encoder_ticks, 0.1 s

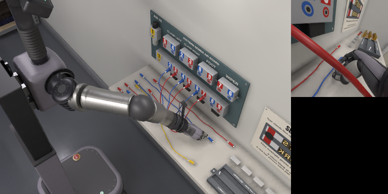R joints 113 58 13 98 17 46 10, 510 -430 25, 61 10 -79, 15 -99 0, 1, tips 14 29 91, 16 48 92, 5 36 62, -8 33 56. Torso joints 775. Base. Camera -143 -952 1269, 36 52 -77, 80 -60 -4
3334,2710,2191,3159,2237,2572,2158,1,14,29,91,16,48,92,5,36,62,-8,33,56,775,0,0,2048

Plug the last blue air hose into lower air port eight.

3274,2660,2227,3091,2268,2545,2170,0,14,31,91,17,43,91,5,37,63,-8,33,56,775,0,0,2048
